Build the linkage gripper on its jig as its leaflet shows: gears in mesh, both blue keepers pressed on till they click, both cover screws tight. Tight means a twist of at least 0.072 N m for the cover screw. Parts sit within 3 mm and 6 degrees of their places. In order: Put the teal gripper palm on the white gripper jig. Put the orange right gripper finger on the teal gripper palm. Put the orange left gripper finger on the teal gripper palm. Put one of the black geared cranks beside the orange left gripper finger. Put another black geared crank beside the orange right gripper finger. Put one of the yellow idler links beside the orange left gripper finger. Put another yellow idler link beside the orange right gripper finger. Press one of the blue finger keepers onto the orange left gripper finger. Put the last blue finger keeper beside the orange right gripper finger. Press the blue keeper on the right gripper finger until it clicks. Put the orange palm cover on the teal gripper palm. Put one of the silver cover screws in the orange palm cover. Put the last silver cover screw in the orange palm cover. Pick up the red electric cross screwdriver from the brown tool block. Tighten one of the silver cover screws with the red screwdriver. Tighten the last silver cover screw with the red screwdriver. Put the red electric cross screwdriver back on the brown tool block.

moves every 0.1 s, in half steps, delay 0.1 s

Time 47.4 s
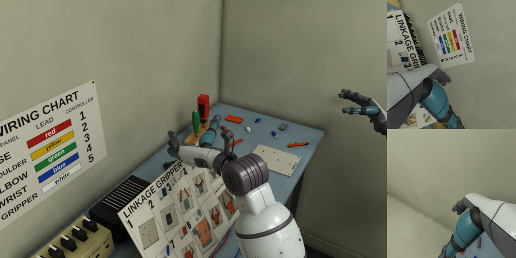C531 R654654556406483528530493595119t521486652i530630654m506630655e763717437 L501626459499491600591458497119t521513652i530370654m506370654e576708349

hold
R500496500e492500497 L500494500
R500484500e479498490 L500482500e508490520
R500466500501500501500e468488487 L500464500501500501500e515478533
R500452500e466476488 L500452500e518466536
R500442500e465470492 L501440499e512454533
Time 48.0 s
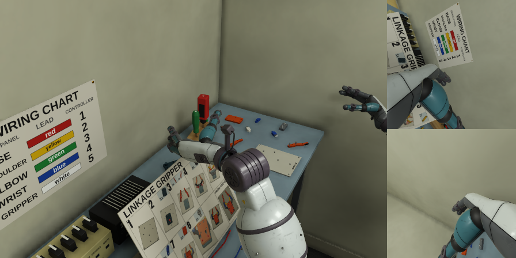C531 R654649556406482528530492595119t521486652i530630654m506630655e760716436 L501621459499491600591458497119t521513652i530370654m506370654e577706353

R500440500e466468494 L501436499e509450530
R500444500501500501500e473464492 L501442499e512450522
R500448500e478462491 L500448500501500501500e515450516
R500452500e479460492 L501450499e518450513
R500452500e482460493 L501452499e518450513
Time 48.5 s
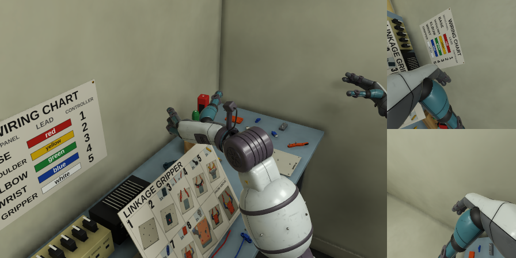C531 R654634556406481528530492595119t521486652i530630654m506630655e752708434 L501606459500490599591459496119t521513652i530370654m506370654e580694360

R500454500e483460491 L501454499e520448512
R500456500500500500500e482460490 L500454500e520448512
R500456500e482460490 L500454500e520446512
R500458500e480460488 L500460500e525448512
R500462500e479462487 L500464500e528448512
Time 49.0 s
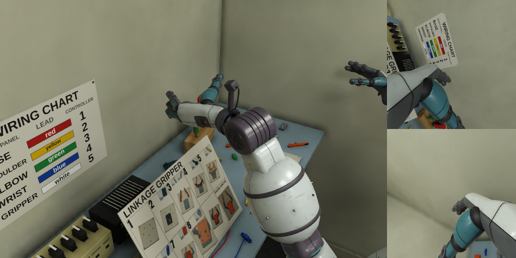C531 R654622556406481528530492595119t521486652i530630654m506630655e747697432 L501593459499490599591459496119t521513652i530370654m506370654e585681363

R500472500499500499500e479464484 L499476501499500499500e534452512
R499488499497500497500e483470480 L498494504497500497500e537462509
R500504500496500496500e486484483 L497514503e531482509
R500510500 L497518503497498497500
hold
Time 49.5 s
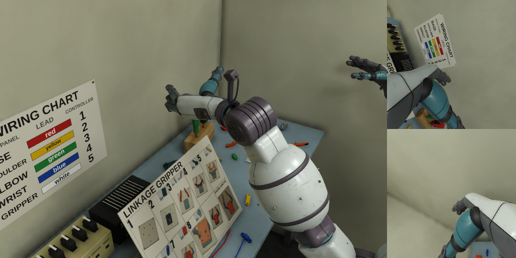C531 R654619556406483528529493595119t521486652i530630654m506630655e742689428 L501591459500491600591458497119t521514652i530370654m506370654e593670365

hold
hold
R500498500
B503502501
B510507502
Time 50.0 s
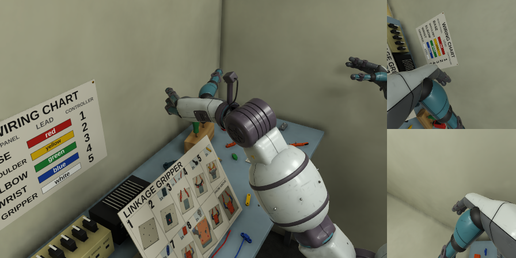C531 R654619556405483528529493595119t521486652i530630654m506630655e742690428 L501592459499491600590457497119t521514652i530370654m506370654e593671366

B518513504
B525520506
B532525509
B538529510
B543533511
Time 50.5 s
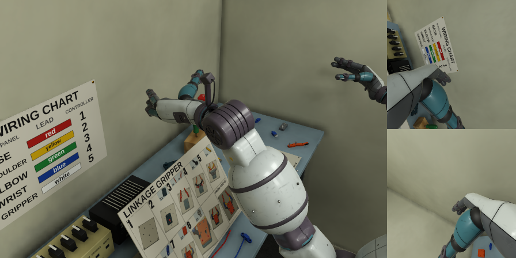C531 R637619556405483526527493596119t521486652i530630654m506630655e729690429 L485591456496491600591457500119t521514652i530370654m506370654e582671365

B547536512
L497500500 B550538512
B551539513
B551539513
B550539513
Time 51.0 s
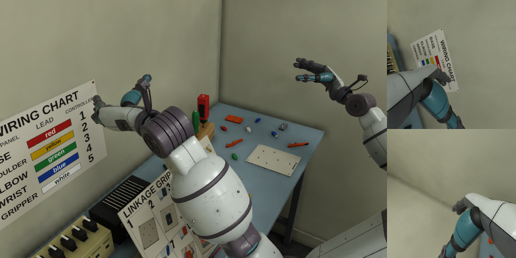C531 R598619554404483522523493597119t521486652i530630654m506630655e697690431 L451591447492491599590457503119t521514652i530370654m506370654e552671360

B548537512
B545534511
B540530510
B535526509
B528522507
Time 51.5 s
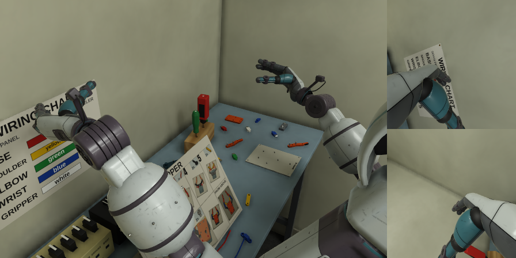C531 R562619550403483518519493598119t521486652i530630654m506630655e665690432 L419592438488491599590457507119t521514652i530370654m506370654e523671355

B521516506
B513510504
B506504502
hold
hold
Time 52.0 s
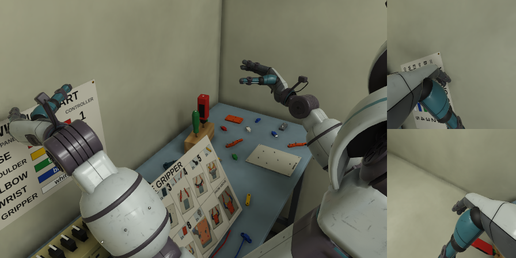C531 R549619549403483517518493598119t521486652i530630654m506630655e652690432 L408592434487491599590457508119t521514652i530370654m506370654e512671352

hold
hold
hold
hold
hold
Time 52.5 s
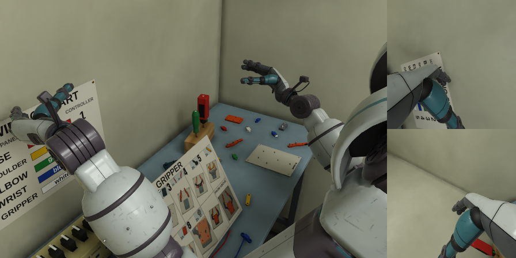C531 R550619549403483517518493598119t521486652i530630654m506630655e652690432 L409591434487491599590457508119t521514652i530370654m506370654e512671353

hold
hold
hold
E492499
E468497
E434494
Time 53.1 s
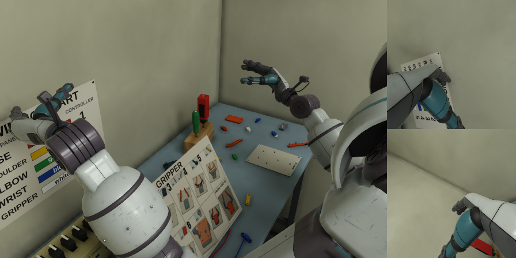C531 R550619549403483517518493598119t521486652i530630654m506630655e652690432 L409591434487491599590457508119t521514652i530370654m506370654e512671353

E400492
E379490
E376489
E393491
E426493
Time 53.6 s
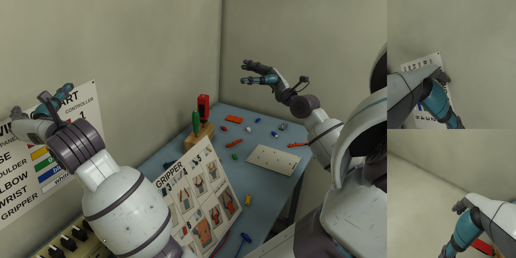C531 R550619549403483517518493598119t521486652i530630654m506630655e652690432 L409591434487491599590457508119t521514652i530370654m506370654e512671353

hold
hold
hold
hold
hold
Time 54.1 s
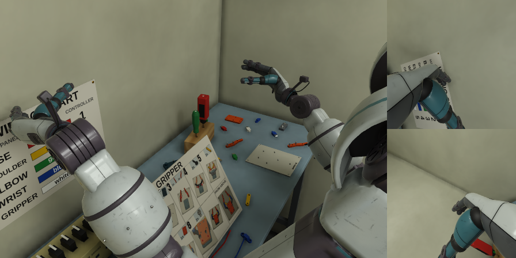C531 R550619549403483517518493598119t521486652i530630654m506630655e652690432 L409591434487491599590457508119t521514652i530370654m506370654e512671353

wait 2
Ri499500500m500497500
Ri497500500m500476497
Ri494500500m501442479
Ri493500499m502432450
Rm502452445
Rm502482461
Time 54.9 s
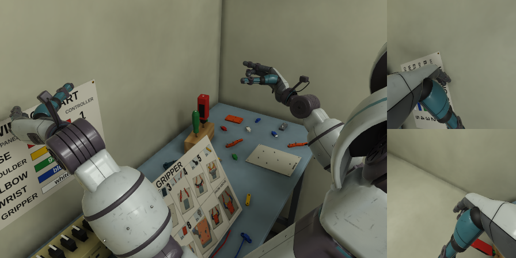C531 R550619549403483517518493598089t521486652i523627654m507563620e652690432 L409591434487491599590457508119t521514652i530370654m506370654e512671353

hold
Rm500499495
Ri499499500
R493504496499498494500t500504501i499496500
R483512492499496485500t500507501i500493500
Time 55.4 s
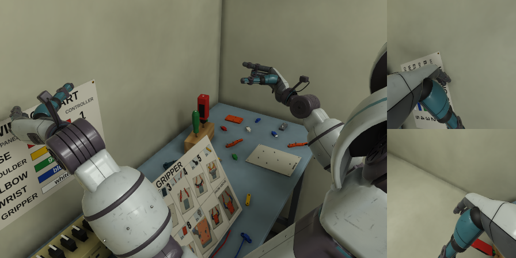C531 R550619549403483516518493598082t521486652i522623655m508554593e652690432 L409591434487491599590457508119t521514652i530370654m506370654e512671353

R471520490497492475500t500510501i500493499e531492539
R462526486496488469500t500510501i500493499e557484569
R456530485495486464500t500510500i500493499e559480581
R457534483496488460500t500511500i500492500e541480580
R455532483498488461500t500511500i500490496e521480576
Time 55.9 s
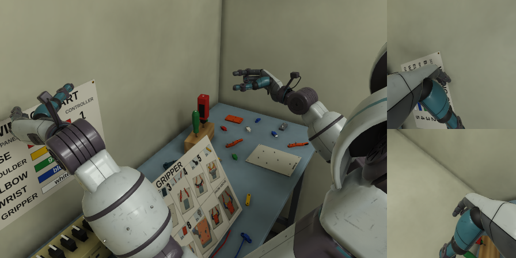C531 R541626545401507509508493599061t522501653i521610655m508554593e660687443 L409591434487491599590457508119t521514652i530370654m506370654e512671352

R453536482500486459500t500509499i500494498e513480576
R451538482500486461500t500509493i500495495e504480580
R451538482500486461500t500507497i500495498e499478584
R450540484500486459500t500498501i500499498e491476584
R450536484502486460500t500497502i500500497e481474584
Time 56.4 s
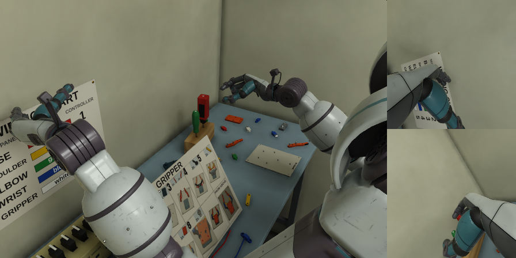C531 R529637540408540498495493600041t522516650i522599650m508554593e663683461 L409592434487491599590457508119t521514652i530370654m506370654e512671353

R451540482504486460500t500501495e475474581
R449546481504486460500t500513500i501490499m501500498e470474578
R449542481506486462500t500499501i500500499m500500499e462472574
R449542481506486460500t500499498i500502500m500500501
R449550479506486460500t498497495m500500501
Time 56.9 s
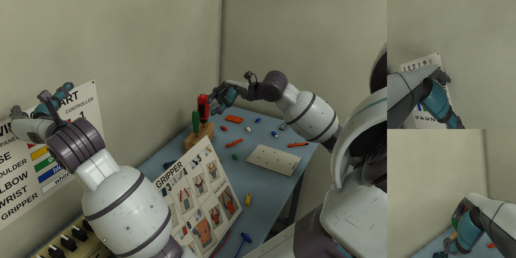C531 R517649535428569491481493598037t522517651i522596647m508554592e656677481 L409591434487491599590458508119t521514652i530370654m506370654e512671353

R447548481506486460500t499500495
R447552479508488463500t500500498
R447554479510488463500
R446558477510486463500
R445560479510486461500
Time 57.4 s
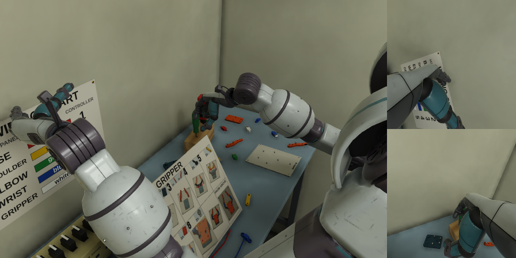C531 R505664530456589490469495595040t522516646i522600647m509554593e641672493 L409591434487491599590457508119t521514652i530370654m506370654e512671353

R445568479512486462500
R447572479514488464500e429486516
R449578479513488466500e433488509
R453582478513488468500e436492501
R461580480510490473500e448498493
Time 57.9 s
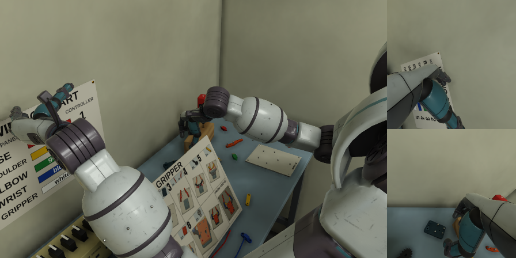C531 R493683526487599497457498590040t522516646i522600647m509554593e623668498 L409591434487491599590457508119t521514652i530370654m506370654e512671353

R472570486508494481500
R483552492506496491500
R493538496
R500522500
R502510500500500500500
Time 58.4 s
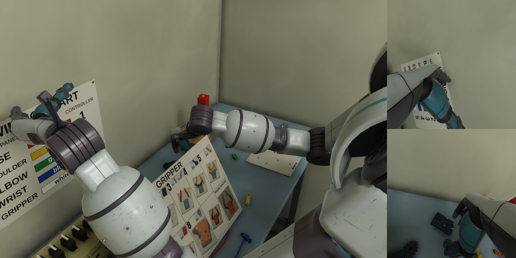C531 R488697523499600502453498588040t522516646i522600647m509554593e614668496 L409591434487491599590457508119t521514652i530370654m506370654e512671353

hold
hold
R495506503
R492512509
R487518516
R484522519
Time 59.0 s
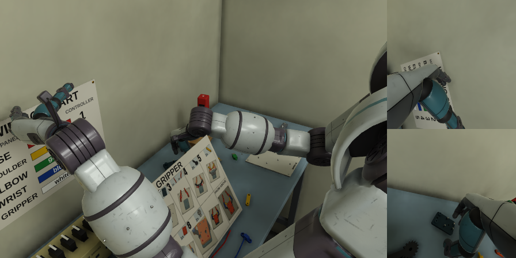C531 R488699524500600502453498588040t522516646i522600647m509554593e614668496 L409591434487491599590457508119t521514652i530370654m506370654e512671353

R481526521
R481528521500502502500
R482528519
R484526517
R490524510
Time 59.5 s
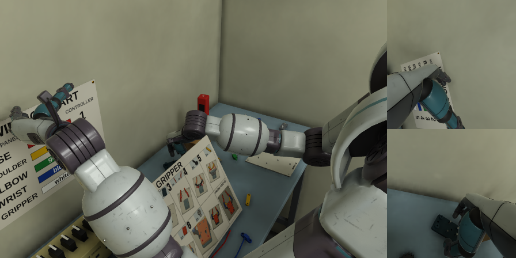C531 R483706529499600501454499589040t522516646i522600647m509554593e610668495 L409591434487491599590457508119t521514652i530370654m506370654e512671353

R495520503
R498518498
R500512498
R500510498
R500508500
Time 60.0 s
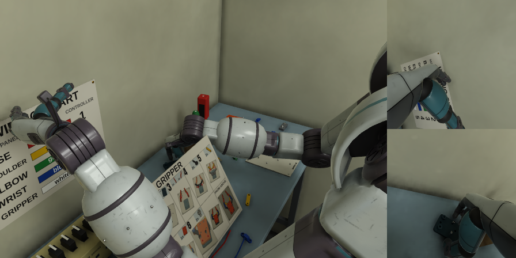C531 R482710530499600501454499589040t522516646i522600647m509554593e609669494 L409591434487491599590457508119t521514652i530370654m506370654e512671353

hold
hold
hold
hold
R500508500t501501497i500498497
R500512500t502505492i502495492e504498503
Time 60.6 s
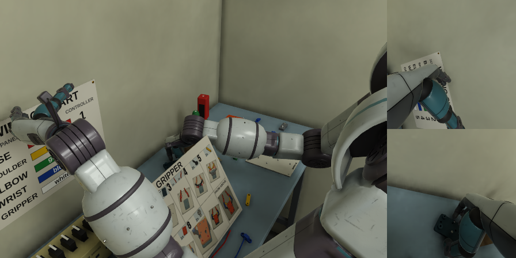C531 R482711530499600501454499589040t521517646i522600647m509554593e609669494 L409591434487491599590457508119t521514652i530370654m506370654e512671352

R500514502t502505492i501496492
R499514504t502505492i502496492
R500510500t501504494i501496495
Rt501504496i501496497
R500502500t500500502i500499500
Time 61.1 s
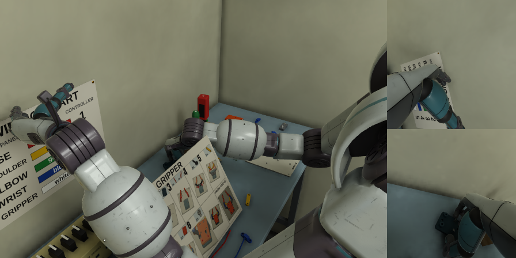C531 R482714531499600501454499589031t524523635i524593637m509554593e610669494 L409591434487491599590457508119t521514652i530370654m506370654e512671353

Rt499501503i500497500m500500498
Rm500500496
R500502500t500503500i500497499
Rt501503499m500500496
Rm500500497
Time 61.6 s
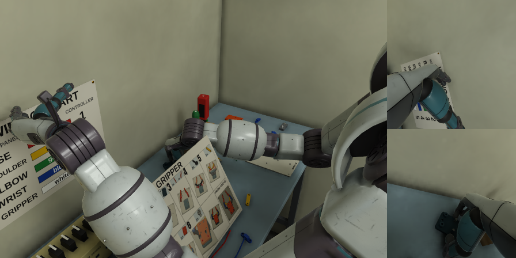C531 R482713530499600501454498589030t523523636i524592636m509554589e610669494 L409591434487491599590457508119t521514652i530370654m506370654e512671353

Rt500503499m500500497
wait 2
R500500500
R500498500
hold
R500496500
R500494500
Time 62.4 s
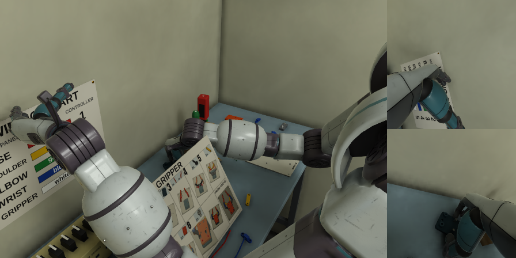C531 R482713530499600501454498589029t524524636i524592636m509554586e610669494 L409591434487491599590457508119t521514652i530370654m506370654e512671353

R500492500
R500482500
R502466500500498500500t500503499i500497499m500501499
R512446502500494500500m500501498
R524434503500488500500t501504499i501496499m500501497
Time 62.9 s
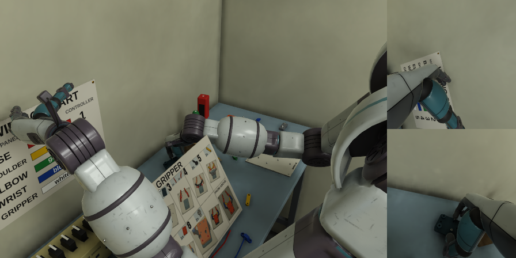C531 R482708530499600501453498588028t524525635i524591636m509555585e610668494 L409591434487491599590458508119t521514652i530370654m506370654e512671353

R544426503500478500500t501505499m500500497
R558424504498468500500i501495498m500500497e572470556
R572432507498462500500t500506498i501494498m500500497
R574444507498460500500
R576458505498460500500t500507496i501493498m500501498
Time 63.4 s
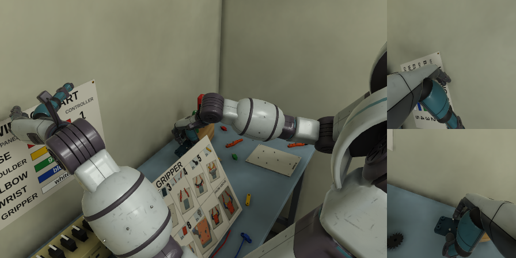C531 R495690531498600502433498574028t524525635i525591636m509555581e624662505 L409591434487491599590458508119t521514652i530370654m506370654e512671353

R576462505498460500500
R576470505496458499500
R576474505496458501500
R576478505496460501500
R578484506498460500500
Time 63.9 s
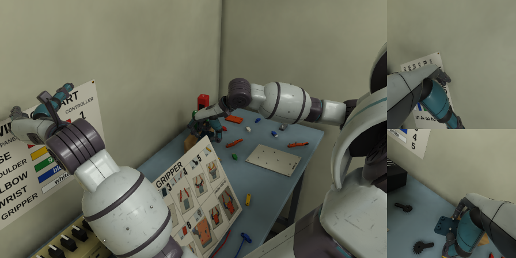C531 R514681532498600501411498546029t524525634i525592636m509556579e649650516 L409591434487491599590458508119t521514652i530370654m506370654e512671352

R578486508498460500500
R576490505496458499500
R576494507496460501500
R576498507496460501500
R578500508498460500500
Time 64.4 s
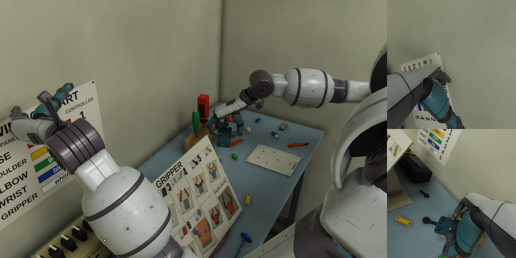C531 R533679533498600500401498512029t524525634i525592636m509556579e672631524 L409591434487491599590458508119t521514652i530370654m506370654e512671352

R578500508498460500500
R576504505496460499500
R576506507496460499500
R576512507498460500500
R578514508498460500500
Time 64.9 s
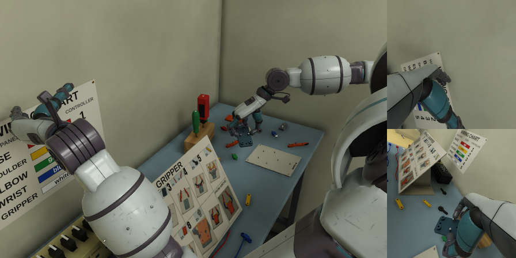C531 R552679534499600498403498476029t524525634i525592636m509556579e687609528 L409591434487491599590457508119t521514652i530370654m506370654e512671352

R578518506498458500500
R576520507498458498500
R576526505498460498500
R576530505498460498500
R579536504498460498500
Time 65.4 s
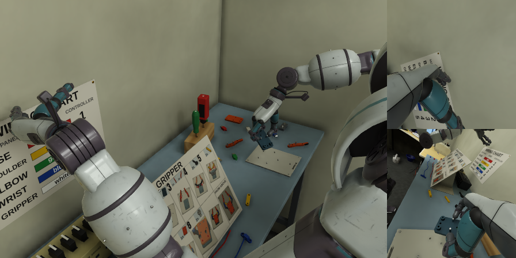C531 R571684534499600498418498443029t524525634i525592636m509556579e693595529 L409591434487491599590457508119t521514652i530370654m506370654e512671352

R578544506498460498500
R575554505498460498500
R569564504498464498500
R555566503498472498500
R536562501501480496500
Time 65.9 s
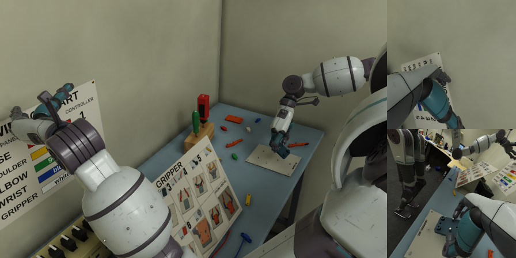C531 R589697535500600497441497419029t524525634i525592636m509556579e696598526 L409591434487491599590457508119t521514652i530370654m506370654e512671352

R518548500500488498500
R508536500
hold
R502508500500500498500
hold
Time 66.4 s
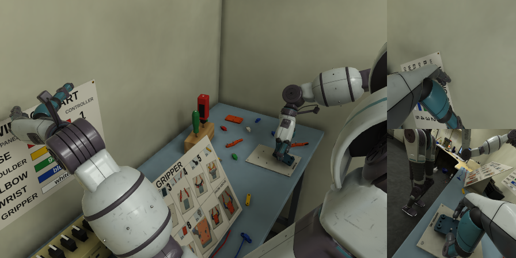C531 R593706536501600497447498415029t524525634i525592636m509556579e696607524 L409591434487491599590457508119t521514652i530370654m506370654e512671353

R500502500
hold
hold
hold
Re496482509
Re490466518
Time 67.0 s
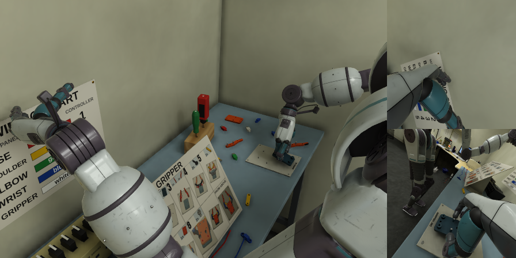C531 R593706536502600497447498415029t524525634i525592636m509556579e696608524 L409591434487491599590457508119t521514652i530370654m506370654e512671353

Re487458522
Re488460520
Re486462520
Re486464518
R500498502e487468516
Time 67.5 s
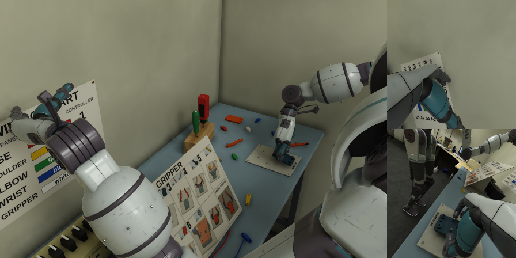C531 R593706535502600497447498415029t524525634i525592636m509556579e693599528 L409591434487491599590457508119t521514652i530370654m506370654e512671353

Re489474512
Re490480510
Re492480509
hold
Re493486507
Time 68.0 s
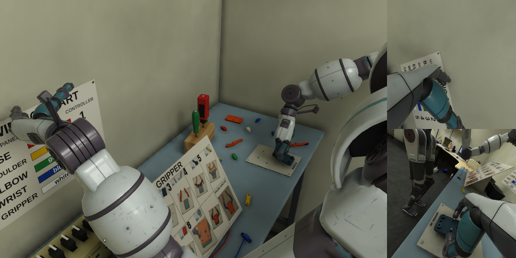C531 R593706536502600497447498415029t524525634i525592636m509556579e690592532 L409591434487491599590458508119t521514652i530370654m506370654e512671353

hold
R498498502e490484508
Re493484507
hold
Re495492503
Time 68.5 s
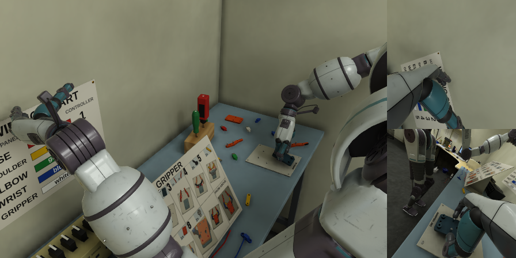C531 R593706536502600497447498416029t524525634i525592636m509556579e688589533 L409591434487491599590457508119t521514652i530370654m506370654e512671353

hold
Re493492505
hold
hold
hold
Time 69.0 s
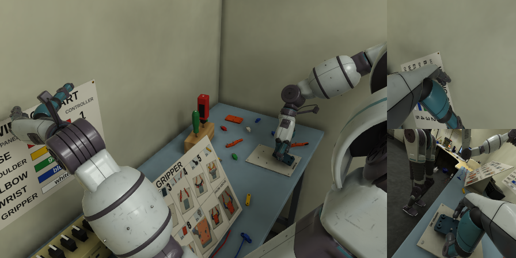C531 R593706536502600497446498416029t524525634i525592636m509556579e687587534 L409591434487491599590457508119t521514652i530370654m506370654e512671352

hold
R496502499496498491500
R492504498489498483500
R488506498486498481500
R490506500486500481500e468538508
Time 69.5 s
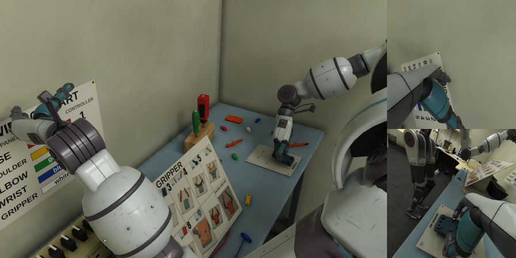C531 R593707535509599492447498415029t524525634i525592636m509556579e685590534 L409591434487491599590457508119t521514652i530370654m506370654e512671352

R492506498488500481500
R493506496489500483500
R495504497493498486500
R496502499494498489500
R496502499496500491500
